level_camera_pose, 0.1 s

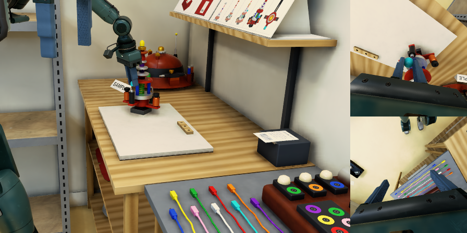R -159 97 614, 0 100 0, 20 0 98, 110. L -139 361 1441, 17 98 11, -54 0 84, 23. Base. Camera 1273, 1 32 95, 100 -4 0
R460524404500600500520500598110 L465590610517598511446500584023 B500500500

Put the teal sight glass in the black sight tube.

L464592611517598511446500584015
